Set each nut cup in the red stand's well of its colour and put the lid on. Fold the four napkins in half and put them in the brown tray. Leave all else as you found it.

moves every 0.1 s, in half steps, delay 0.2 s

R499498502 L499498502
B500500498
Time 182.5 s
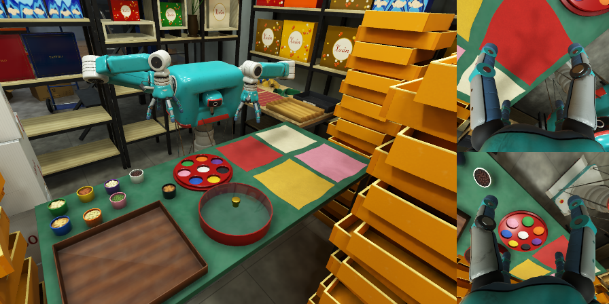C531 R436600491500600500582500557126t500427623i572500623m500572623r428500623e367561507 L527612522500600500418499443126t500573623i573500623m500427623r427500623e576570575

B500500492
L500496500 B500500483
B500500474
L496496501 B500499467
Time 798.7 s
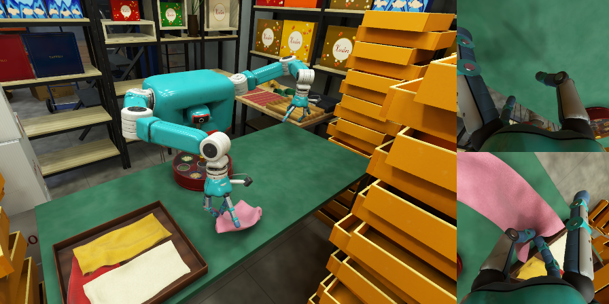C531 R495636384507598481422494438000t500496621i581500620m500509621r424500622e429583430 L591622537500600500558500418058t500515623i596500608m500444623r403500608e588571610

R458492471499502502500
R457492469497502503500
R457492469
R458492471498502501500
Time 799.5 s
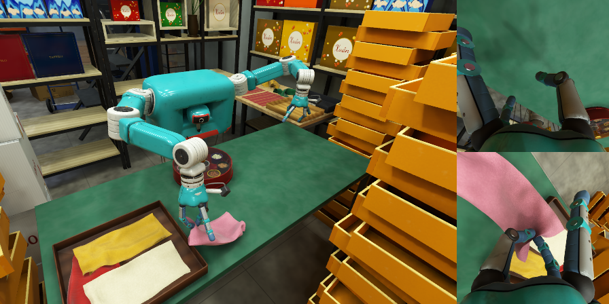C531 R477634371504598478421490440000t500496621i581500620m500509621r424500622e420582428 L591621537500600500558500418058t500515623i596500608m500444623r403500608e588571610

R456496473497500503500
R456496473496500501500
R456496472494500502500
R454496472495500504500
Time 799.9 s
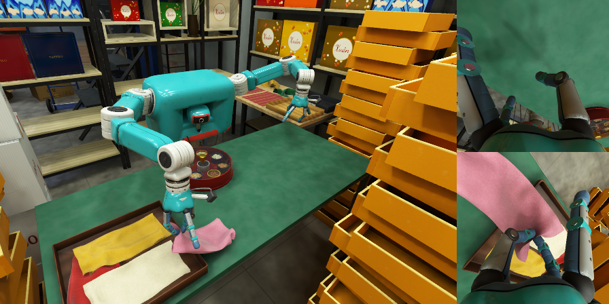C531 R468633364502597476421487441000t500496621i581500620m500509621r424500622e415582427 L591621537500600500558500418058t500515623i596500608m500444623r403500608e588571610

R456496473497500503500
R456496472496500501500
R456496473494498502500
R455498474
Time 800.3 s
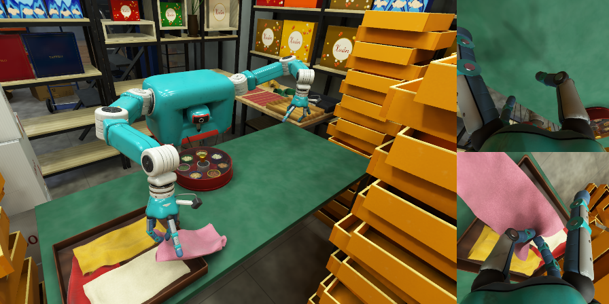C531 R459633358500596473421484441000t500496621i581500620m500509621r424500622e411582427 L591622537500600500558500418058t500515623i596500608m500444623r403500608e588571610

R456502473497500503500
R456504473495500504500
R456506473
R455510474496498501500
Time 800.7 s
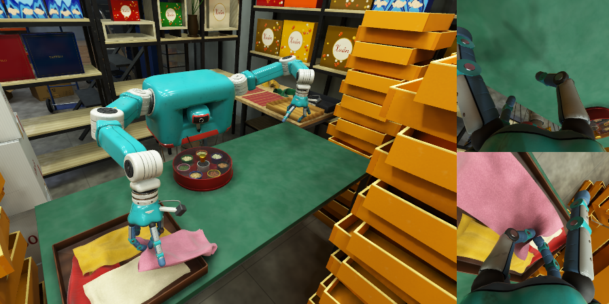C531 R449634352499595470422480441000t500496621i581500620m500509621r424500622e407583426 L591621537500600500558500418058t500515623i596500608m500444623r403500608e588571610

R457514475496498501500
R459516475495500504500
R461516476
R462520478
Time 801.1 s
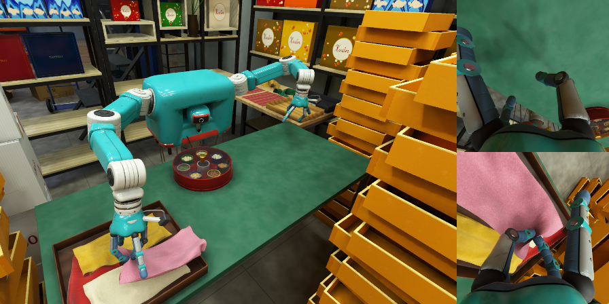C531 R440637346498594467423478441000t500496621i581500620m500509621r424500622e405585426 L591621537500600500558500418058t500515623i596500608m500444623r403500608e588571610

R462524478498500501500
R464526477
R466526477
R471522480498500501500
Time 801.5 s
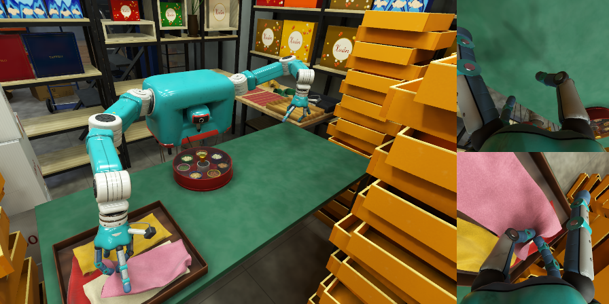C531 R431642341496594466423476441000t500496621i581500620m500509621r424500622e405589426 L591621537500600500558500418058t500515623i596500608m500444623r403500608e588571610

R477518486
R483510491499500502500
R489504493
hold
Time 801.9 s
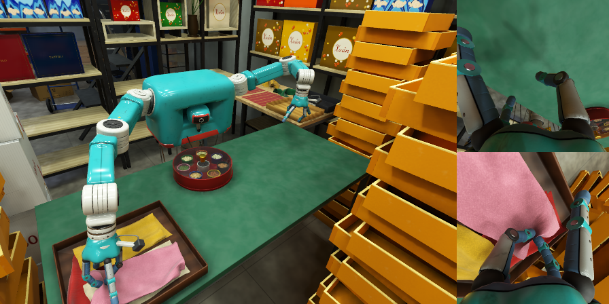C531 R425647337496594466423475441000t500496621i581500620m500509621r424500622e410593426 L591621537500600500558500418058t500515623i596500608m500444623r403500608e588571610

R498498501
hold
R498498501
hold
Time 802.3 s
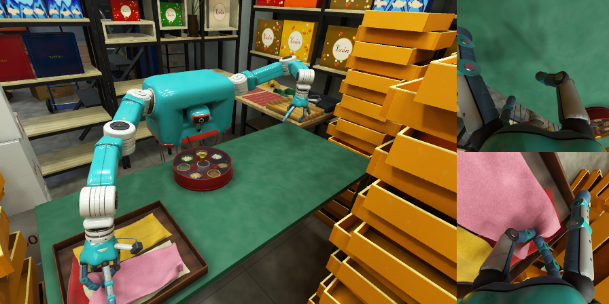C531 R424648336495594466423475441000t500496621i581500620m500509621r424500622e414595426 L591621537500600500558500418058t500515623i596500608m500444623r403500608e588571610

hold
hold
hold
Rt500491502i506500496m500507500r488500493
Rm500508501r485500491
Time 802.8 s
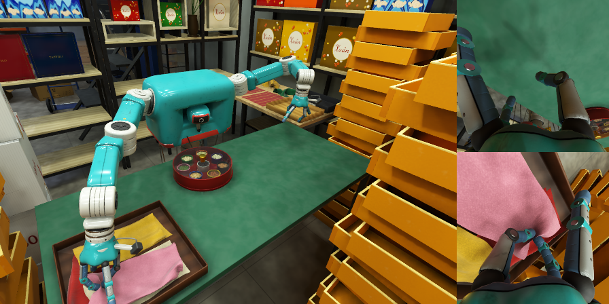C531 R425648336495594466423474441000t500496621i581500620m500509621r424500622e415595426 L591621537500600500558500418058t500515623i596500608m500444623r403500608e588571610

Ri506500496m500515506r486500491
Ri506500496m500515505r488500491
Ri506500496m500516504r492500493
Ri505500496m500515503
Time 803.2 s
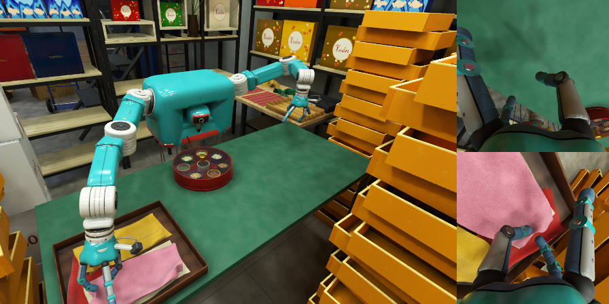C531 R425648336495594465423474441014t500488623i585500617m500516623r411500614e415595426 L591621537500600500558500418058t500515623i596500608m500444623r403500608e588571610

Ri505500495m500515502
Ri505500495m500514500
Ri505500495m500512499
Ri506500495m500512499
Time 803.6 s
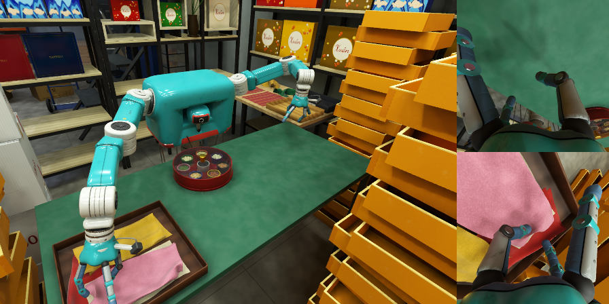C531 R424648336495594465423474441034t500487623i590500614m500535628r404500608e415595426 L591621537500600500558500418058t500515623i596500608m500444623r403500608e588571610

Rm500512498
Ri505500495m500512498
R499494502i505500495m500511497
R499486504i505500495m500510497
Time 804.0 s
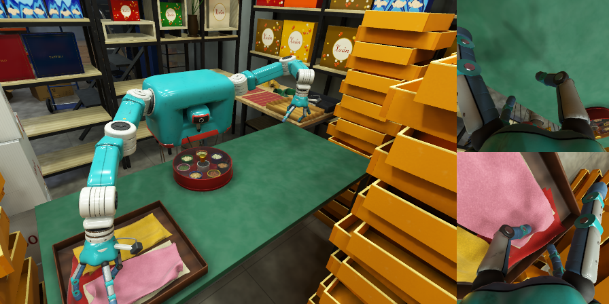C531 R424648336495594465423474441048t500487623i594500611m500549627r404500608e415595426 L591621537500600500558500418058t500515623i596500608m500444623r403500608e588571610

R500474508
R502458514501502498500i505500495
R511446522503502497500
R526454532505502496500
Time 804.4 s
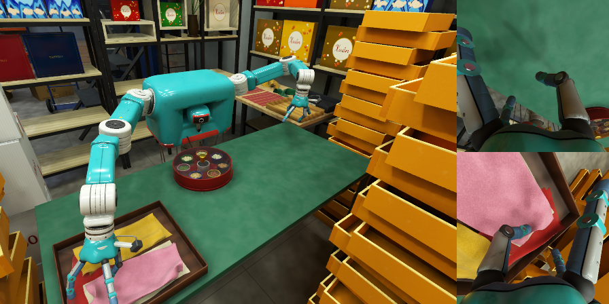C531 R425646337495594465423474441060t500487623i597500608m500561624r404500608e410593426 L591622537500600500558500418058t500515623i596500608m500444623r403500608e588571610

R541470538507502496500
R549484539509502495500
R556490540508502493500
R558492541510502493500
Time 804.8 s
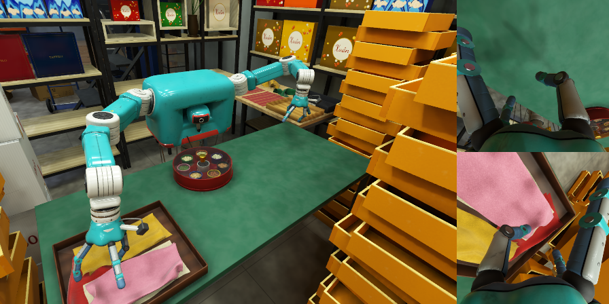C531 R430637343497595468422478442062t500487623i598500606m500563623r404500608e403586426 L591621537500600500558500418058t500515623i596500608m500444623r403500608e588571610

R556492542511502495500
R556494542509502495500
R558494541508500493500
R556492540508500493500
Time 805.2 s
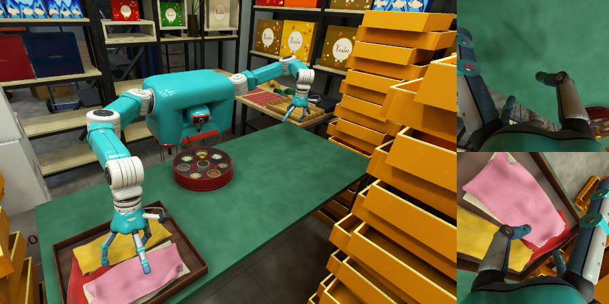C531 R443636351500597475420486442062t500487623i599500606m500563623r404500608e405585426 L591621537500600500558500418058t500515623i596500608m500444623r403500608e588571610

R555492538509502495500
R548494534507502496500
R538494528507502496500
R525494520505500496500
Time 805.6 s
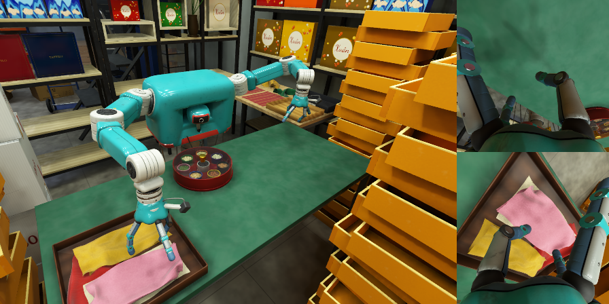C531 R455635359504598481419493442062t500487623i599500606m500563623r404500608e408584426 L591621537500600500558500418058t500515623i596500608m500444623r403500608e588571610

R517496514
hold
R501496504
hold
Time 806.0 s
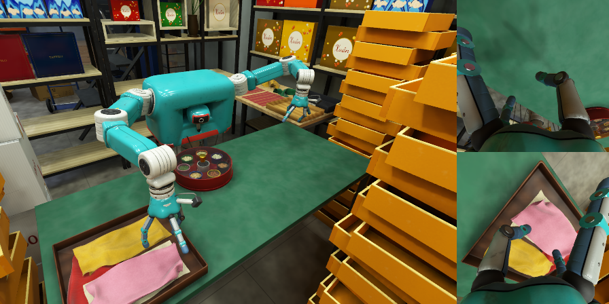C531 R462635364506599485418496442062t500487623i599500606m500563623r404500608e411584426 L591621537500600500558500418058t500515623i596500608m500444623r403500608e588571610

hold
R495488510502504499500t500488501i498500502m500479500r501500501
R490478524504506499500t500467500m500487500
R487466539506510500500t500460500m500498500
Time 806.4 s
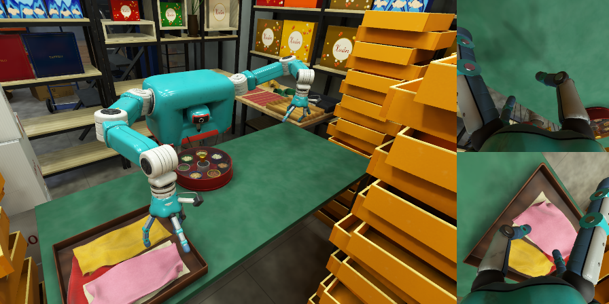C531 R462634364506599485418496442062t500487623i599500606m500562623r404500608e410584426 L591622537500600500558500418058t500515623i596500608m500444623r403500608e588571610

R480458552509512502500t500470499i499500501m500507500
R476454559511514501500
R472456565511514501500t500495499
R466462569508516500500
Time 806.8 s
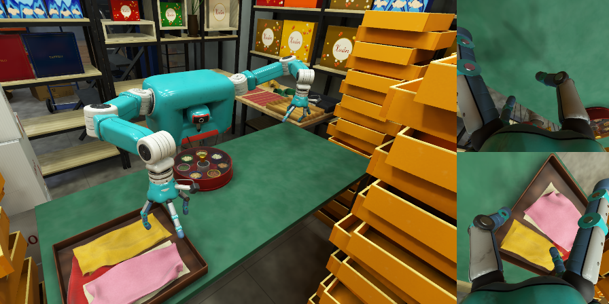C531 R459627373505599489414499449095t500446624i597500608m500555624r405500609e404580427 L591622537500600500558500418058t500515623i596500608m500444623r403500608e588571610

R463468570506516500500
R458476569505514503500
R456480570505514503500e437480521
R454484570504516501500e438482523
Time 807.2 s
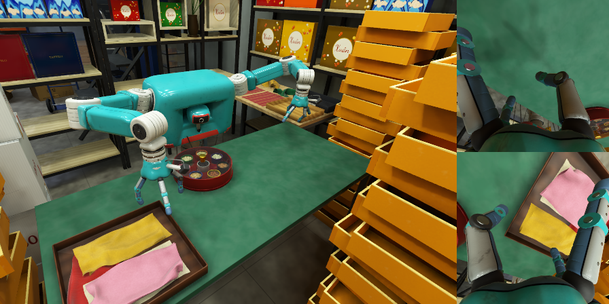C531 R452620388504600494409501459099t500444623i596500608m500557623r405500609e391575429 L591621537500600500558500418058t500515623i596500608m500444623r403500608e588571610

R454484570504516501500e439482527
R454486570504514501500
R456484568504514501500
R454486568505516503500
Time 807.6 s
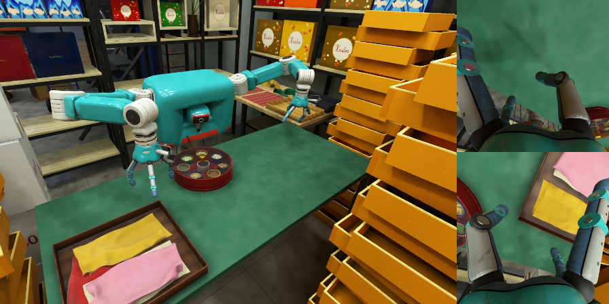C531 R442617403503600495405501470099t500444623i596500608m500557623r405500609e377571434 L591622537500600500558500418058t500515623i596500608m500444623r403500608e588571610

R456484568505516503500
R454484570502516501500
R456484568502514501500
R462486560504512501500
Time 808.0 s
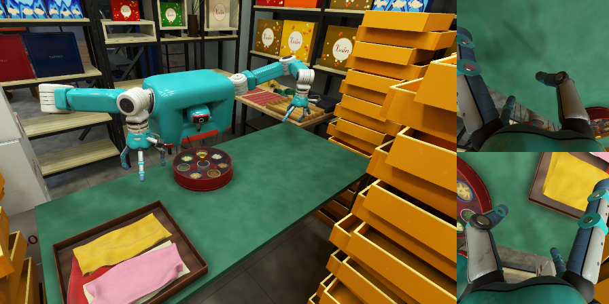C531 R433614417501600497402501481099t500444623i596500608m500557623r405500609e366569441 L591621537500600500558500418058t500515623i596500608m500444623r403500608e588571610

R470490547504510501500
R479492534502508501500
R485492521
R493496511
